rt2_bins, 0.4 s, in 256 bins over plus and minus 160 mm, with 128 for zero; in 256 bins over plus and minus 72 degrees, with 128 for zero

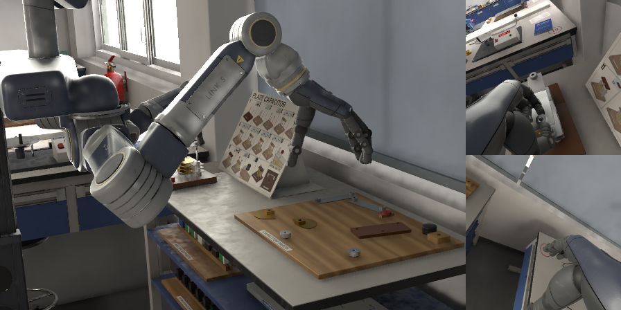R 401 -490 360, 0 0 -100, 97 -26 0, 96, tips 15 -12 123, 21 106 124, 4 106 125, -13 107 122, -28 104 102. L 583 670 126, 27 5 -96, 16 -99 -1, 6, tips 18 -32 106, 18 -60 109, 6 -45 63, -10 -43 56, -22 -42 51. Base. Camera -171 -1481 651, 37 90 -24, 92 -39 -5

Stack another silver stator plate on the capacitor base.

0 128 128 128 128 128 128 0 128 128 128 128 128 128 128 128 128 128 128 128 128 128 128 128 127 105 130 130 128 255 128 129 129 128 128 128 128 128 128 128 128 128 128 128 128 128 128 128
